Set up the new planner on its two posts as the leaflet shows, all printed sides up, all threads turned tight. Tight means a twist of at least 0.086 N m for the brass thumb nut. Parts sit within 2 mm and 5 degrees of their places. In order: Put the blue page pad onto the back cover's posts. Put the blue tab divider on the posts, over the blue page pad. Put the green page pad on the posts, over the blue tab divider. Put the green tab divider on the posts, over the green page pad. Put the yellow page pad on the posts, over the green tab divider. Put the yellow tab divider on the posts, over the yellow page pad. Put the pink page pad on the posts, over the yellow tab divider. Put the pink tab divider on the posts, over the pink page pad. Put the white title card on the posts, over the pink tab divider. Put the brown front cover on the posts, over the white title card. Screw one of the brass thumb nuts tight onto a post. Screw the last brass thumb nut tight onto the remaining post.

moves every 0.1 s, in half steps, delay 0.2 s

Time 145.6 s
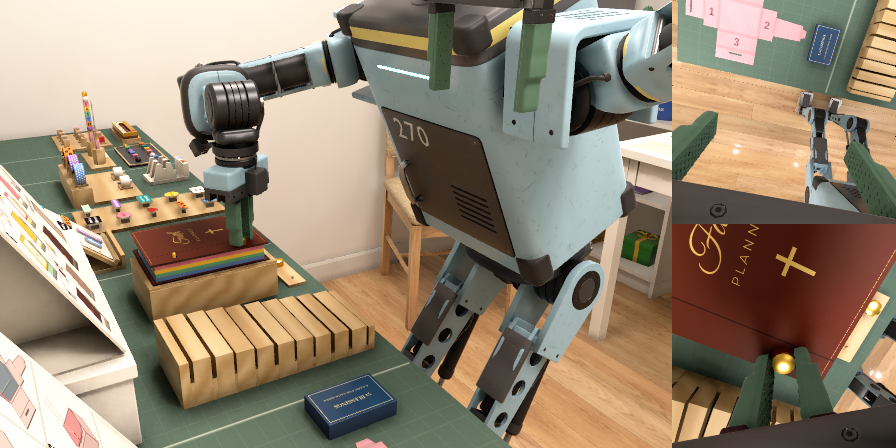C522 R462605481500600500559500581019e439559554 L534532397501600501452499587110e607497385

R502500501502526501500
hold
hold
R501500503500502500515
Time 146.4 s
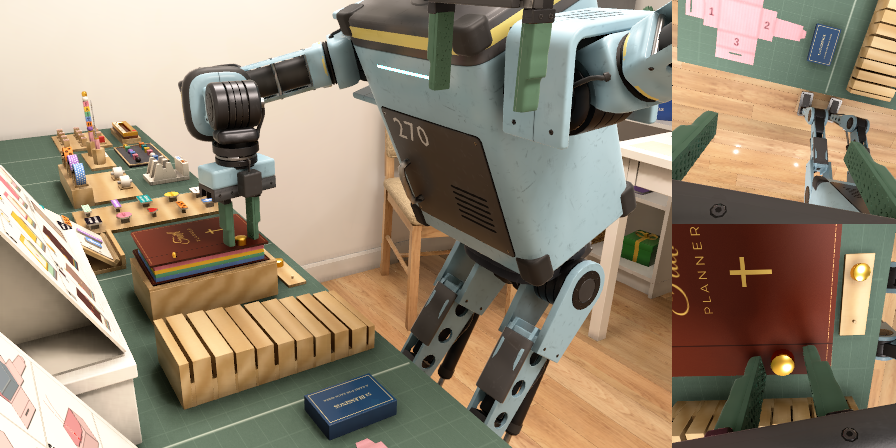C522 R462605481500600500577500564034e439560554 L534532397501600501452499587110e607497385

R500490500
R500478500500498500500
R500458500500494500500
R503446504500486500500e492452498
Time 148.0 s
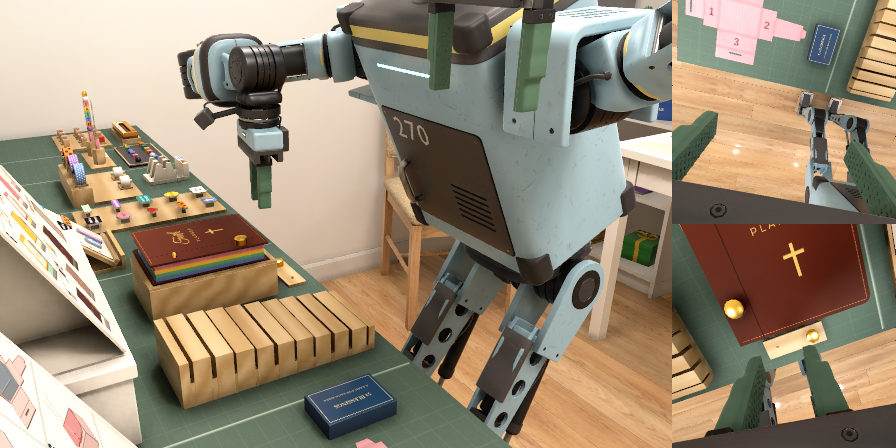C522 R470593496498600499451499587034e437549564 L534532397501600501452499587110e607497385

R515500531501422503500
R515500531501422503500
R514502528502424505500
R512504525503424506500
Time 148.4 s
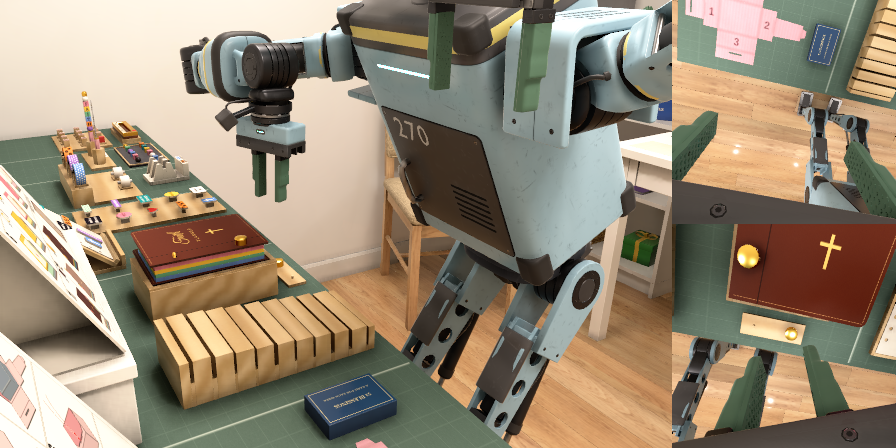C522 R473593503496600498411498546034e437548570 L534532397501600501452499587110e607497385

R509516516504422505500e500500512
R504530509504422505500e501506510
R501554503504426505500e504522509
R500572500504432505500e505534507
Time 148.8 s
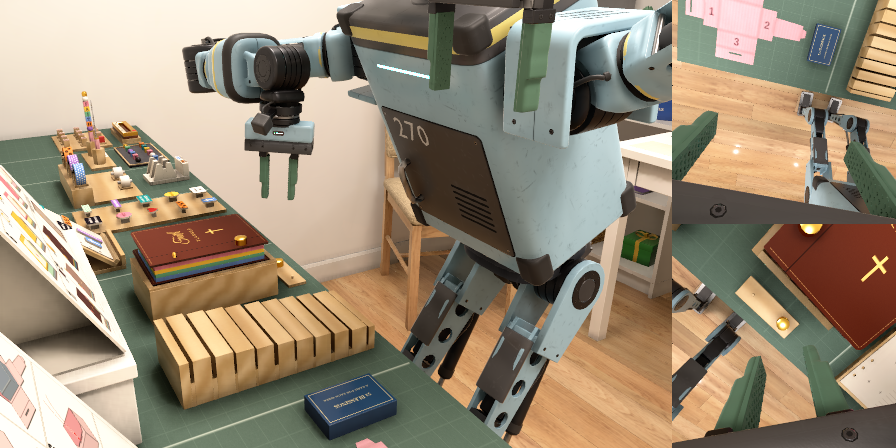C522 R475597506494600497401493490034e437549572 L534532397501600501452499587110e607497385

R500578500503450504500
R500570500501468503500
R498546499500484500500
R500524500
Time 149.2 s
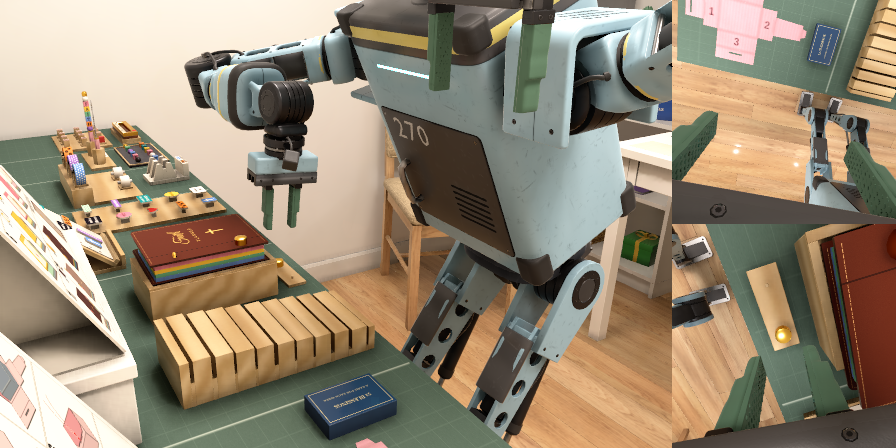C522 R475614507492600496413491452034e439557574 L534532397501600501452499587110e607497385

R500510500
hold
hold
hold
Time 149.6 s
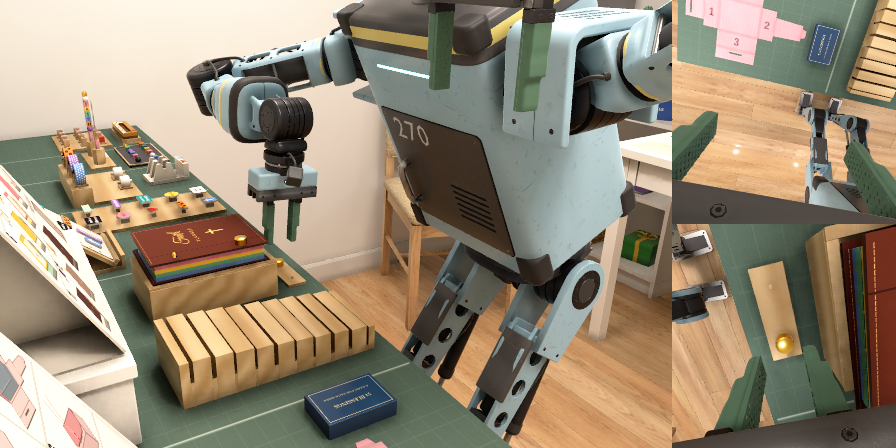C522 R475616507493600496413492451034e439558574 L534532397501600501452499587110e607497385

R499502502
R499508502
R499522502
R497536501
R496542500
R496542498
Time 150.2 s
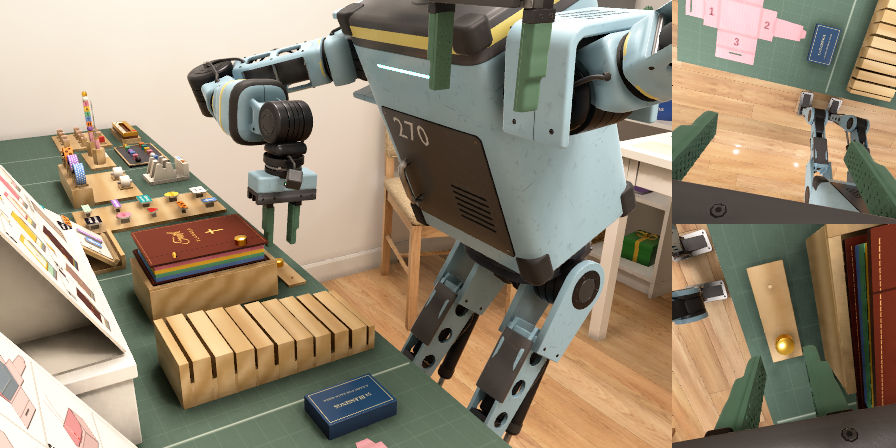C522 R475619507493600496413492451034e440561575 L534532397501600501452499587110e607497385

R498530499
R498516499500500500466
R500506500
hold
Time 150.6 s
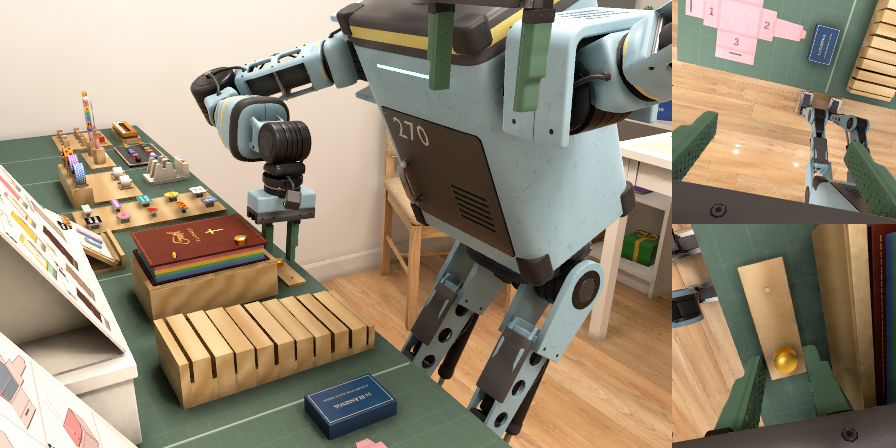C522 R474627507493600496413492451030e441564576 L534532397501600501452499587110e607497385

hold
R500500500
R500494500
R500482500
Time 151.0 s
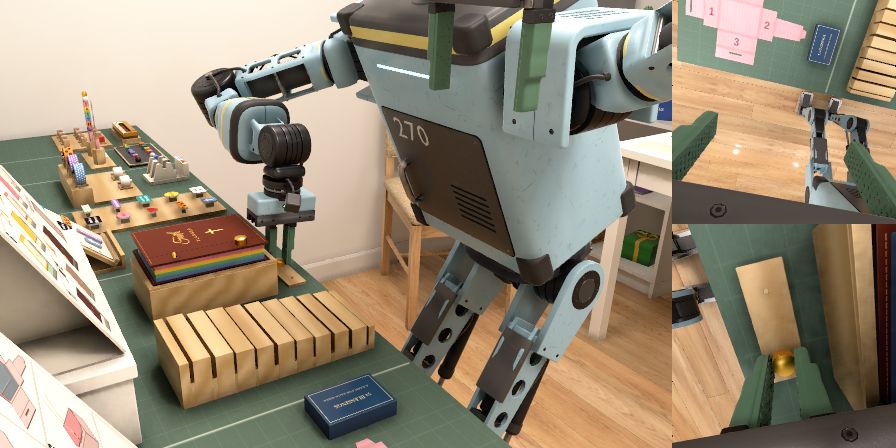C522 R474627507493600496413492451019e441564576 L534532397501600501452499587110e607497385

R502454501e491472495
R504428502e488458493
R504408502500494500500e488448493
R505400503501484498500e489442496
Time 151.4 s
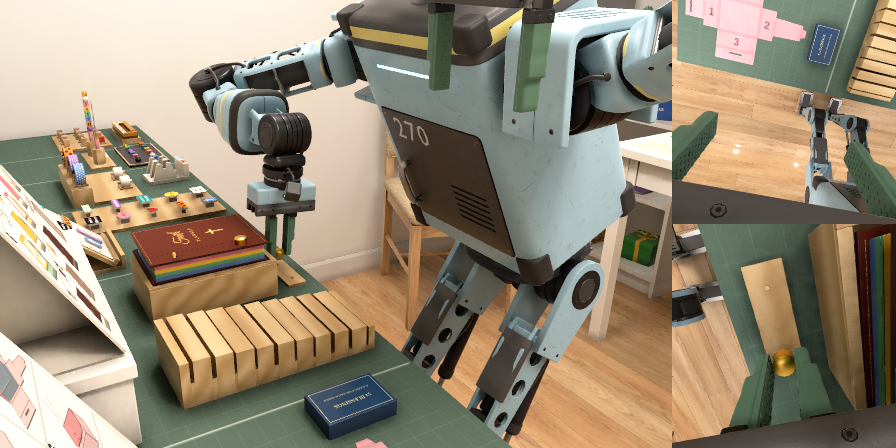C522 R475618507493600496413491451019e439559575 L534532397501600501452499587110e607497385

R505402503505466496500
R504414500506448494500
R496440491506434494500
R485466482506428494500
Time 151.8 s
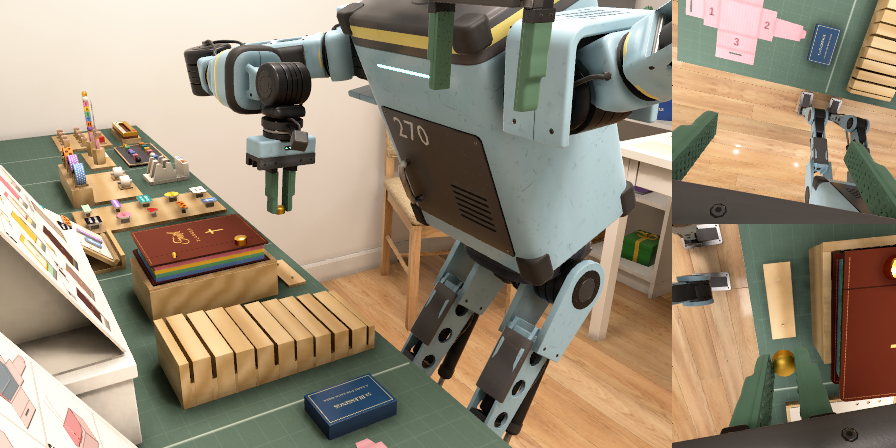C522 R476597507496600496427495432019e437547574 L534532397501600501452499587110e607497385

R468486467506428497500
R455496453505428498500e496490466
R446500441503426499500
R442500436503426499500
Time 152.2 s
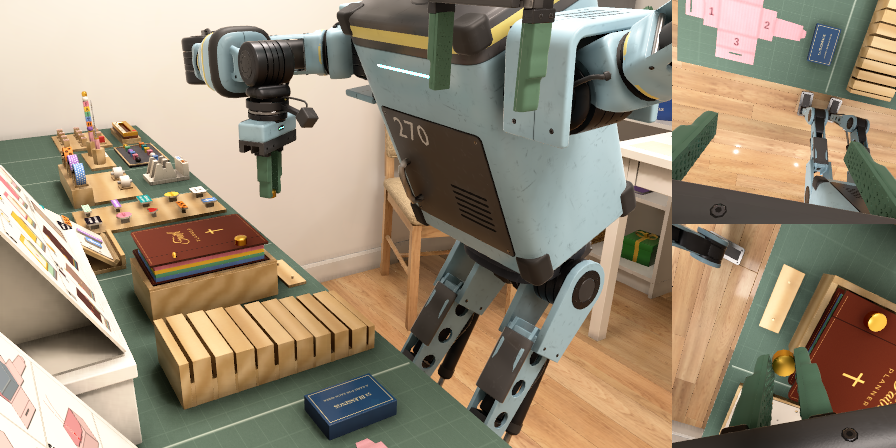C522 R470593500500600500472500404019e436544570 L534532397501600501452499587110e607497385

R438500434500426500500
R438500434500426500500
R438500434500424500500
R438500434499424502500
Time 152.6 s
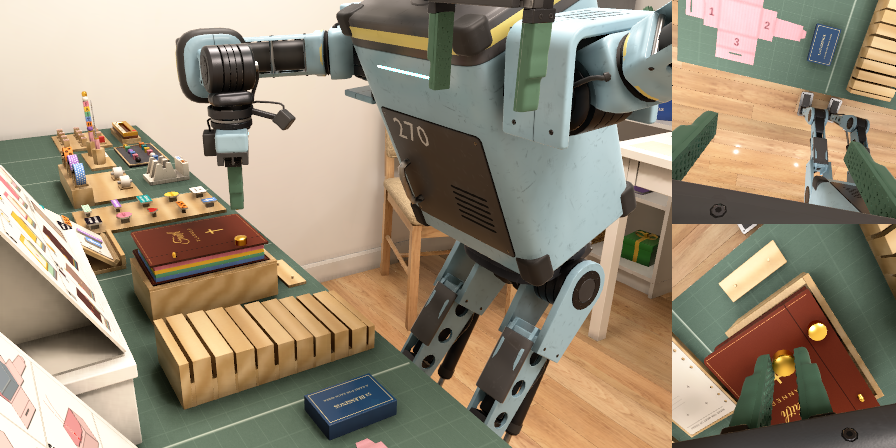C522 R457593487501600501526501403019e436544560 L534532397501600501452499587110e607497385

R440502435497426501500
R445502438498426499500e507490449
R454506447500426500500
R463508459499428502500
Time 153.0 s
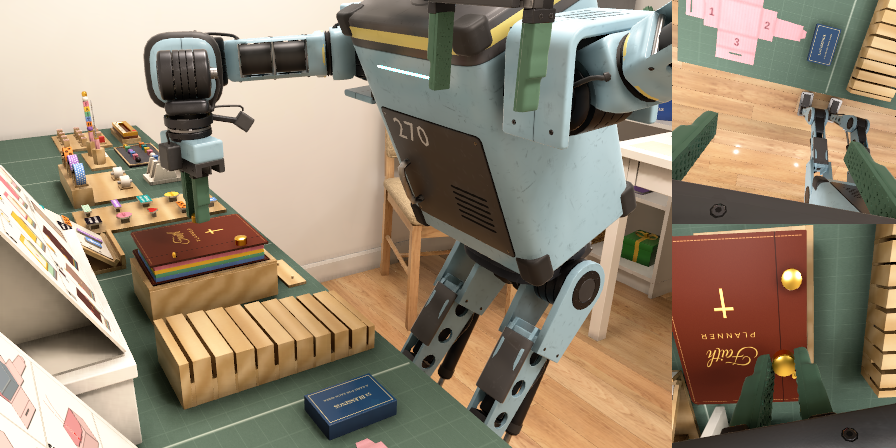C522 R444593473501600501573500431019e437543549 L534532397501600501452499587110e607497385

R479512477497432501500
R490508490497442501500
R496506498500462500500
R498502499500480500500
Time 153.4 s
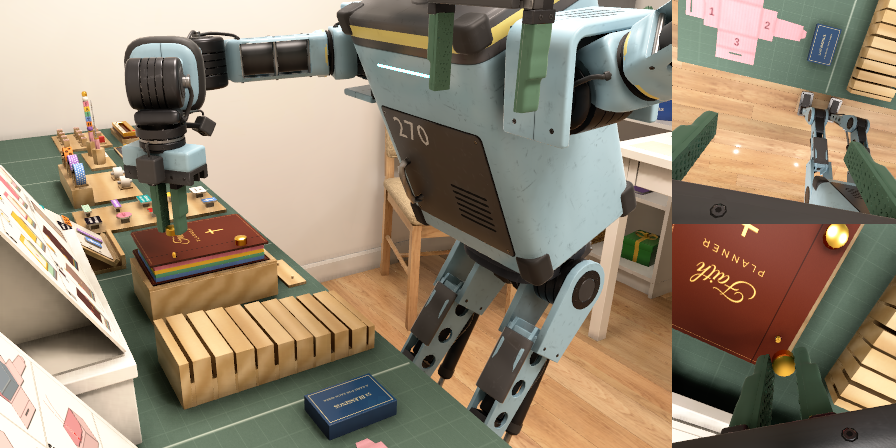C522 R438595467500600500597500477019e438543544 L534532397501600501452499587110e607497385

R500500500500492500500
hold
hold
R501506503
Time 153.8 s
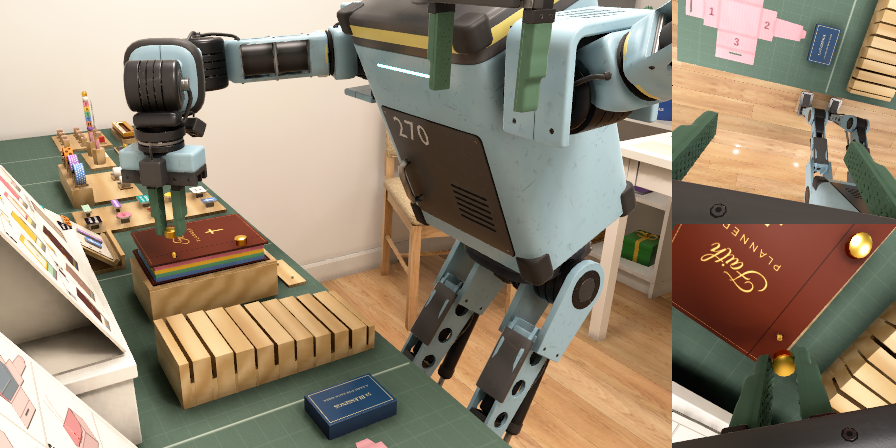C522 R438595467500600500598500483019e438543544 L534532397501600501452499587110e607497385

R499512506
R500522509
R499528511
R501526507
R501518503
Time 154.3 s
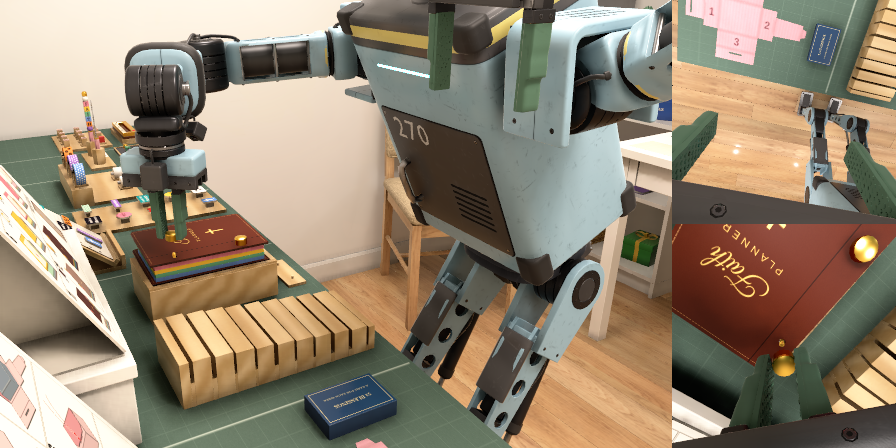C522 R438599468500600500598500483019e438545545 L534532397501600501452499587110e607497385

R500512500
R498508499
R498506499
R500508500
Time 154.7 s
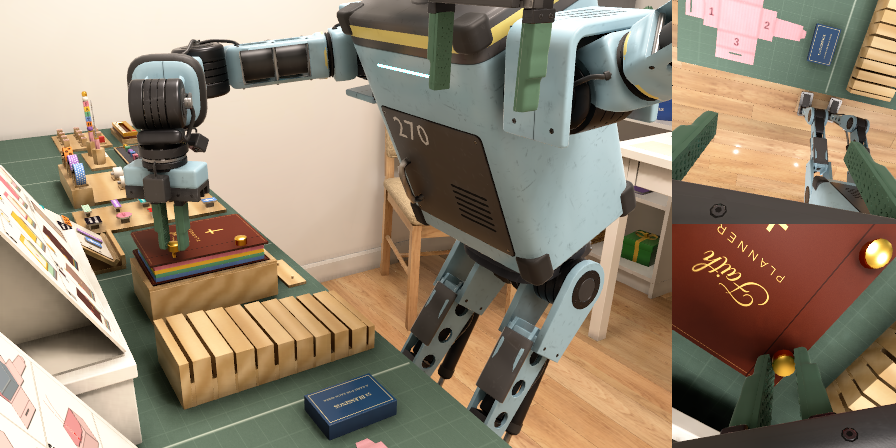C522 R438603469500600500598500483019e438547546 L534532397501600501452499587110e607497385

R502510501
R500510500
hold
hold
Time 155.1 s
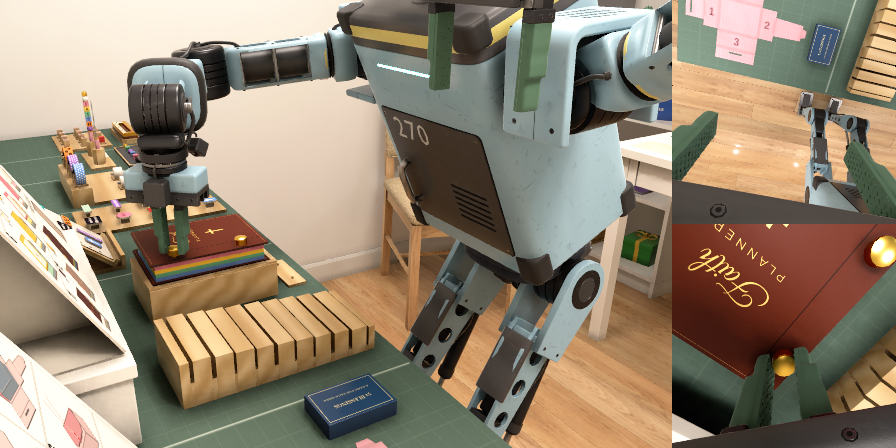C522 R438604469500600500598500483019e438548546 L534532397501600501452499587110e607497385

R500504500500524500500
R500504500502554501500
R500504500502584501500
R500504500500606500500
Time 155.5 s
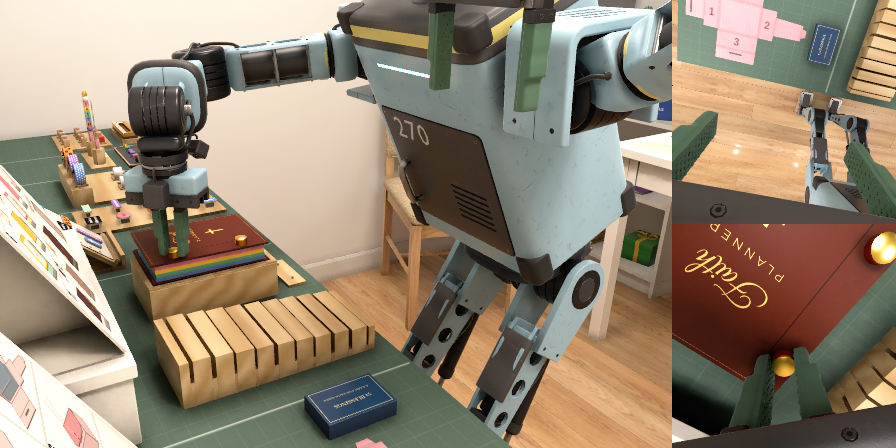C522 R438605469500600500596500471019e438548545 L534532397501600501452499587110e607496385

R499504502500618500500
R499504502502620501500
R499504502502620501500
R499504502502622501500
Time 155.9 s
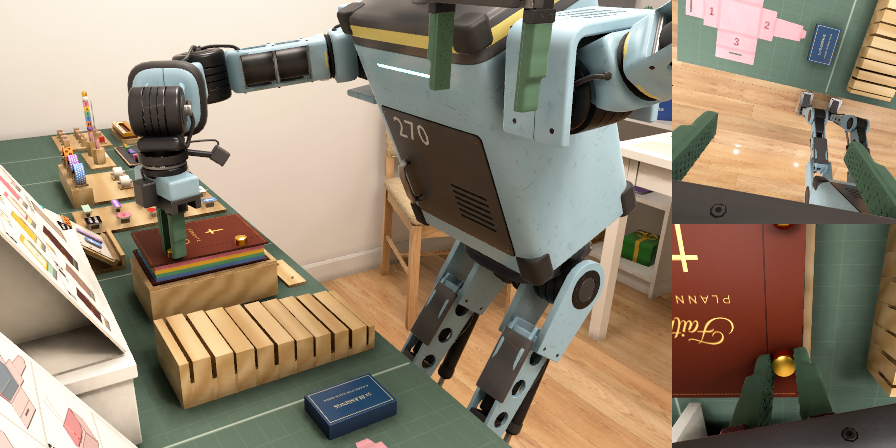C522 R438605469501600500548500412019e438550546 L534532397501600501452499587110e607497385

R499504502502622501500
R499504502502620501500
R499504502502620501500
R500504504502622501500
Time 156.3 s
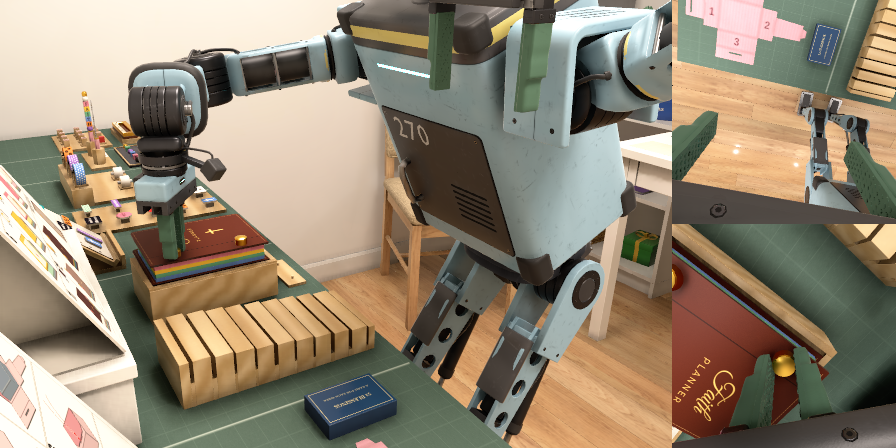C522 R438605469500600500463500407019e439551546 L534532397501600501452499587110e607497385

R500504504502622501500e500504500
R500504504502620501500
R500504504502620501500
R500504504503622499500
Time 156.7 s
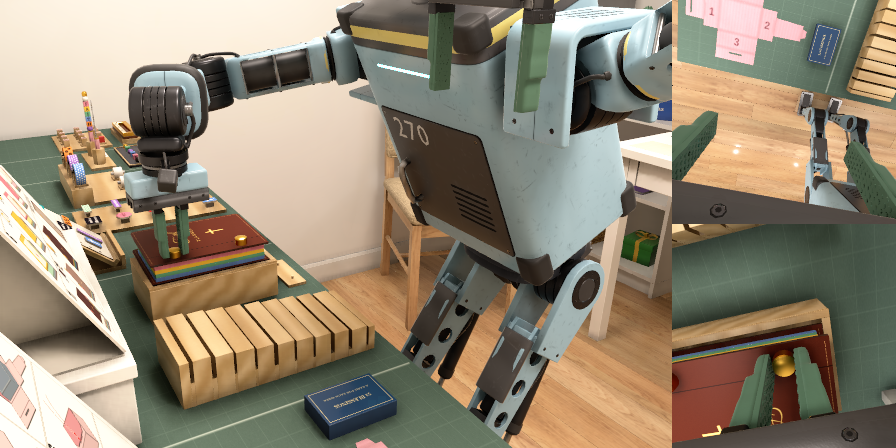C522 R438605468500600500405500470019e439553545 L534532397501600501452499587110e607497385

R500504504503622499500
R503504504502620501500
R503504504500620500500
R503504504500620500500
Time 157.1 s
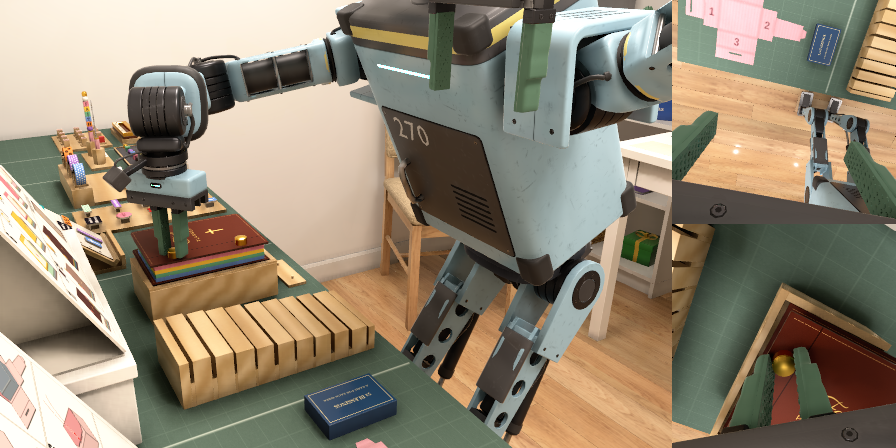C522 R438605468500600500423500564019e439555545 L534532397501600501452499587110e607497385

R503504504501620498500
R503504504501622498500
R503504504501622498500
R503504504501620498500
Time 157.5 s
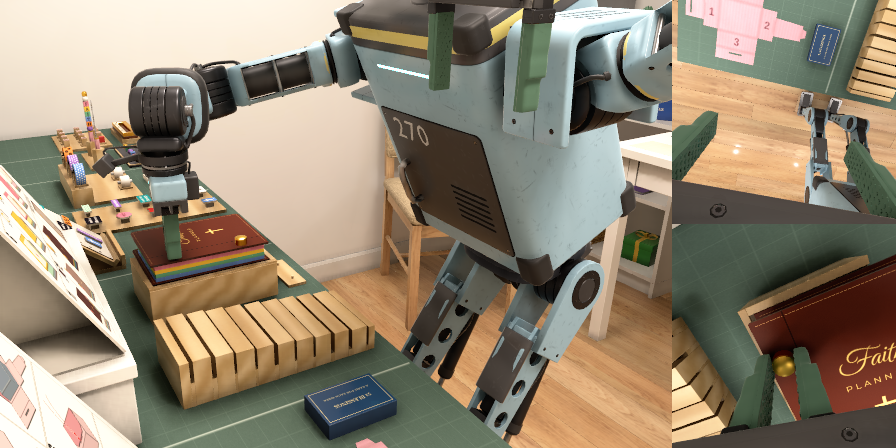C522 R438605469500600500489500599019e440558545 L534532397501600501452499587110e607497385

R504504502501620498500
R502502501503616499500
R502502501501596498500
R502502501501570498510
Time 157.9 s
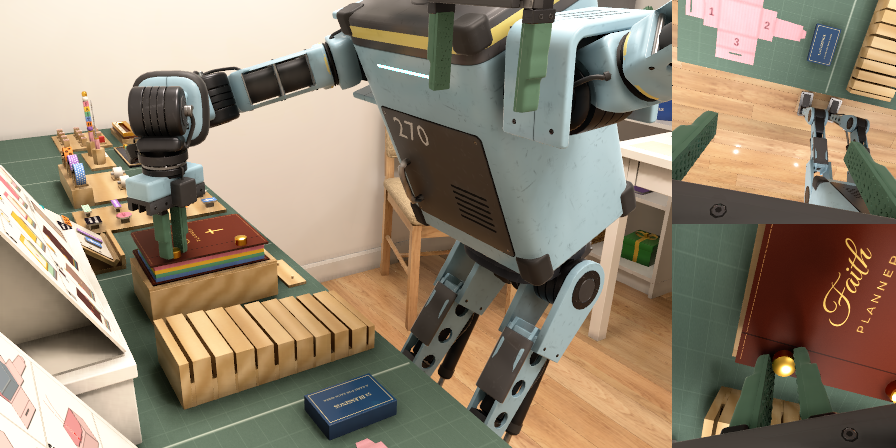C522 R438605469500600500570500571019e441562545 L534532397501600501452499587110e607497385

R502502501501538498500
R502502501500514500500
R500500500
R500500500500496500500
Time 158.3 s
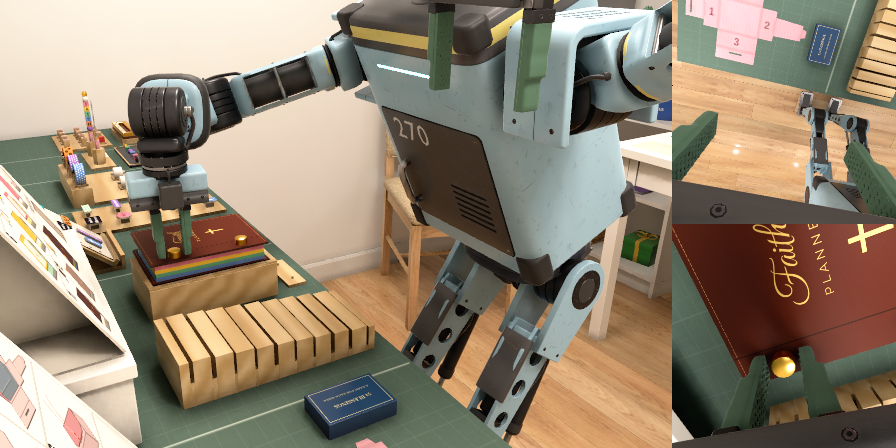C522 R438605469500600500594500535029e442563544 L534532397501600501452499587110e607497385

R500500500500476500500
R500500500500450500500
R500500500500418500500
R500500500500394500500
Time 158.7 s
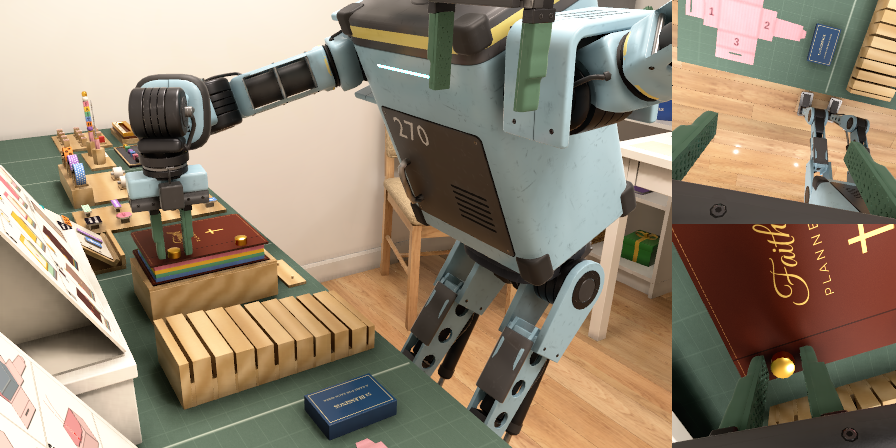C522 R438605469500600500589500546029e441563545 L534532397501600501452499587110e607497385

R500500500500382500500
R499500502500380500500
R500500500501382498500
R498500499500382500500
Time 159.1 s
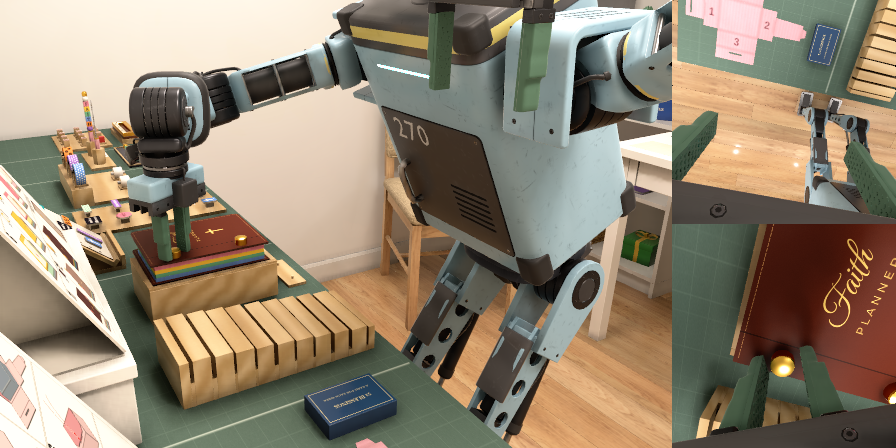C522 R438605469500600500520500598029e440559545 L534532397501600501452499587110e607497385

R500500500500380500500
R500500500500380500500
R501500498498380499500
R500500500501382498500
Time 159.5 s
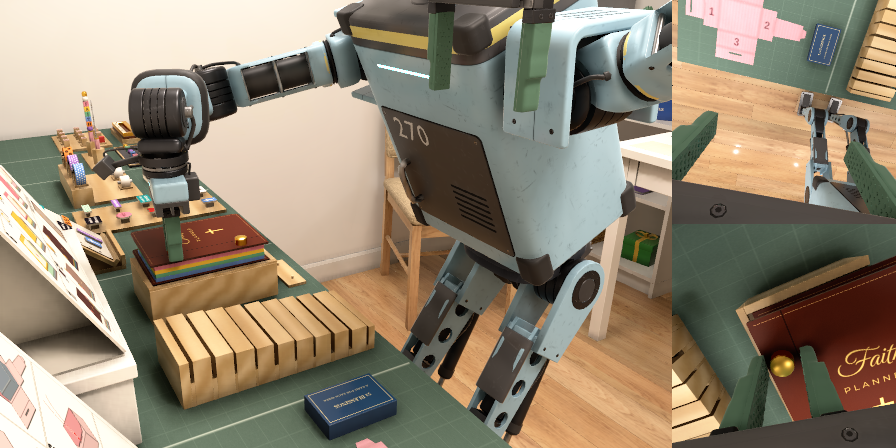C522 R438605469500600501437499577029e440556545 L534532397501600501452499587110e607497385

R500498500500380500500
R500500500498380499500
R500502500498380499500
R500500500500382500500
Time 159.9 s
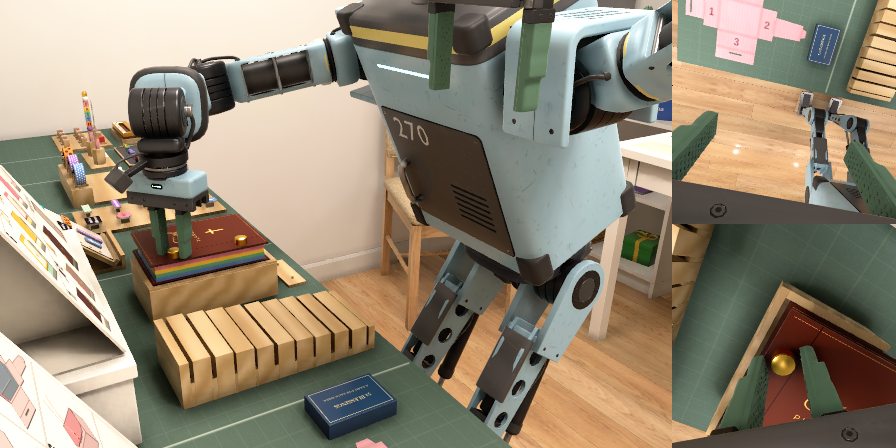C522 R438605469500600500400500500029e439554546 L534532397501600501452499587110e607497385

R500498500500382500500
R500500500500380500500
R500500500500380500500
R500500500501380498500
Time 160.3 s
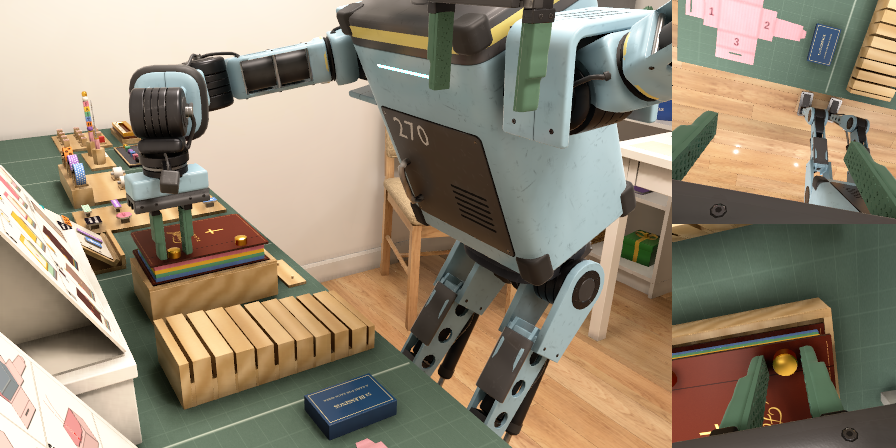C522 R438605469500600500428500431029e439552546 L534532397501600501452499587110e607497385

R500500500501382498500
R500500500500382500500
R500500500500380500500
R500500500500380500500
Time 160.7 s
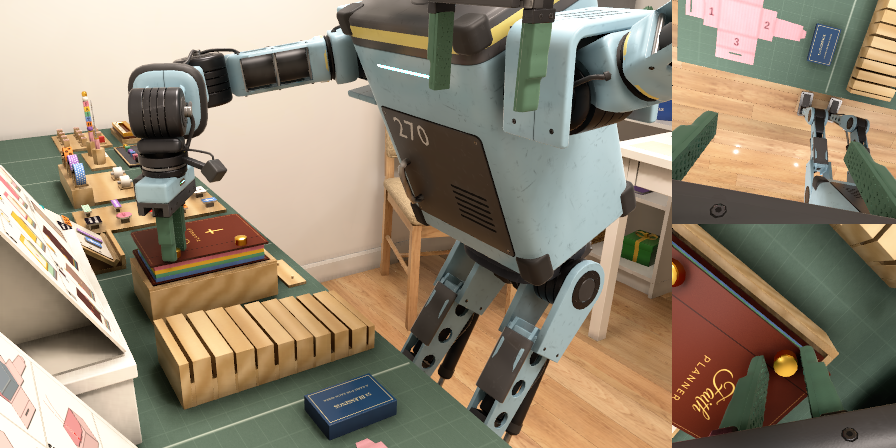C522 R438605469500600501508501400029e439550546 L534532397501600501452499587110e607497385

R500500500498380499500
R500500500500384500500e498486499
R500500500500406500500
R500500500500432500500
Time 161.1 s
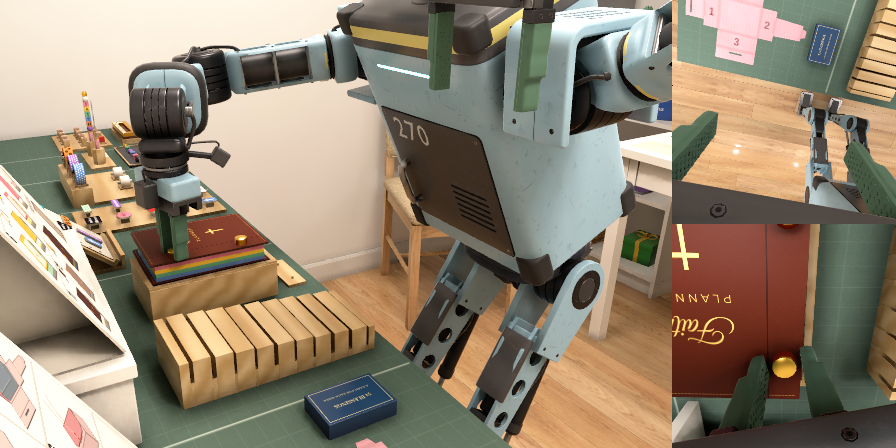C522 R438605469500600500588500452029e438548546 L534532397501600501452499587110e607497385

R499500502501462498500
R500500500
hold
hold
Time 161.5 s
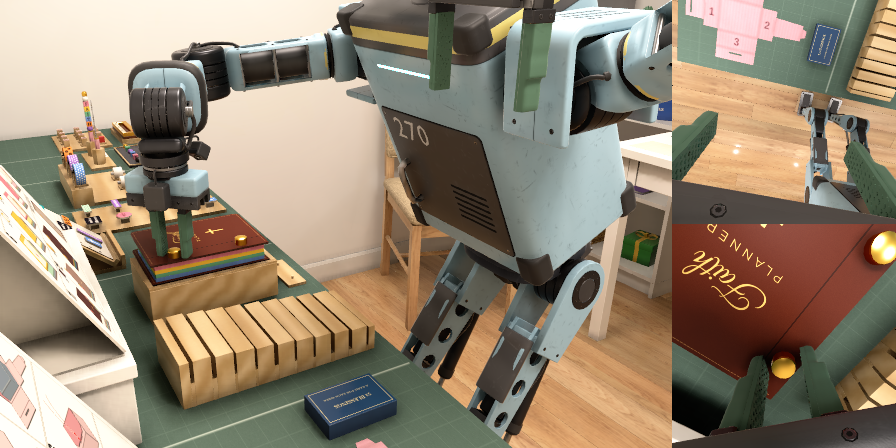C522 R438605469500600500598500482029e438547546 L534532397501600501452499587110e607497385

hold
R501500498500500500471
hold
hold
hold
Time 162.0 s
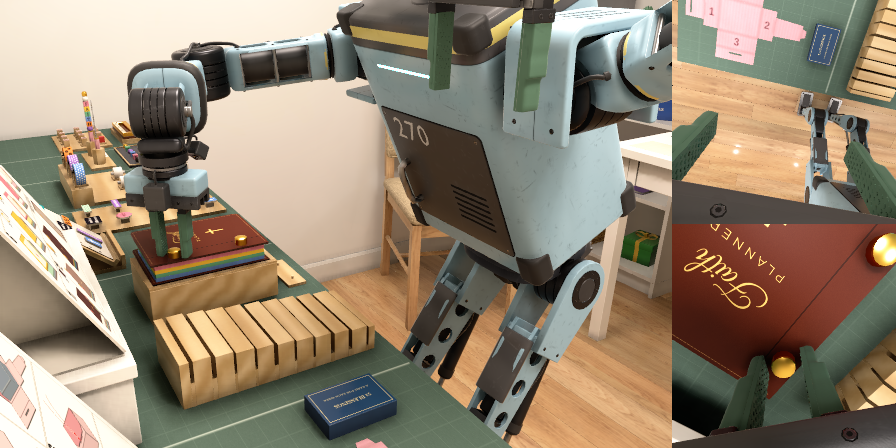C522 R438605469500600501598500482019e438547545 L534532397501600501452499587110e607497385

R500500500500504500500
R500500500500526500500
R500500500500552500500
R500500500500582500500
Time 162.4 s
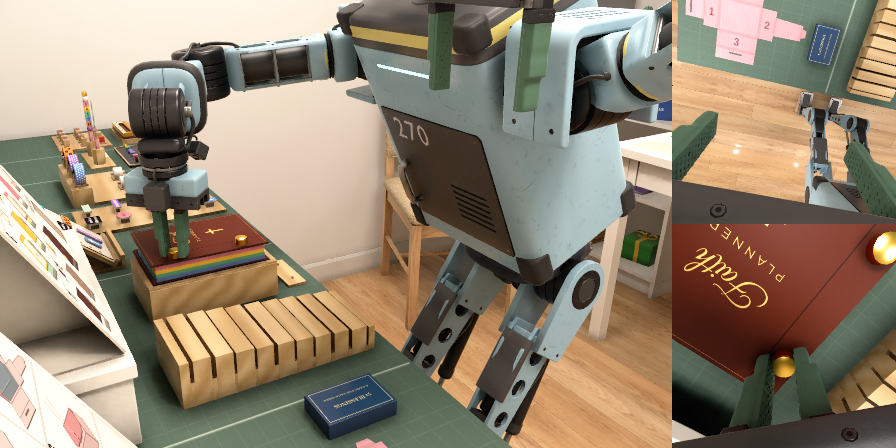C522 R438605469500600501598500479019e438548545 L534532397501600501452499587110e607497385

R500500500499604502500
R500500500502616501500
R500500500502620501500
R500500500502620501500
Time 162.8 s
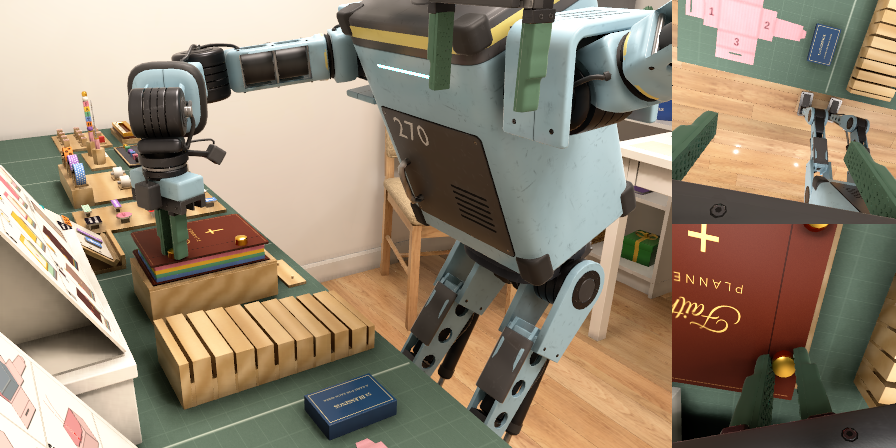C522 R438605469500600500565500424019e438549545 L534532397501600501452499587110e607497385

R500500500500618500500
R500500500502620501500
R500500500502620501500
R500500500500620500500
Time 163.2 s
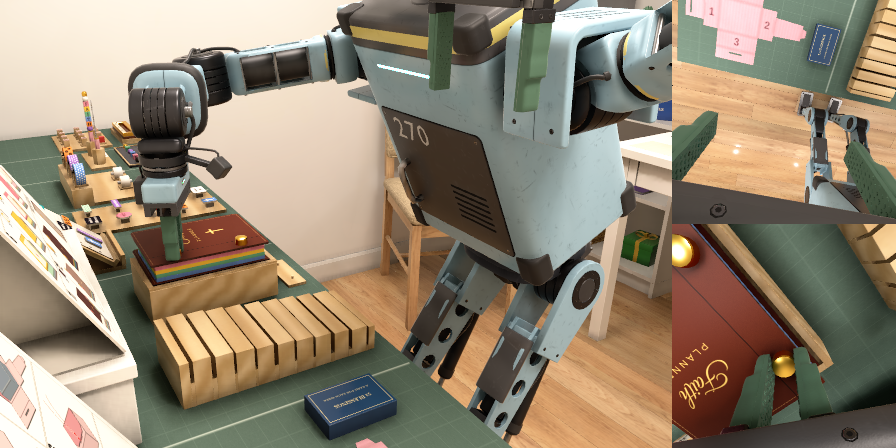C522 R438605469501600500483500401019e439551545 L534532397501600501452499587110e607497385

R499500502500620500500
R499500502502620501500
R500500500502618501500
R500500500502618501500
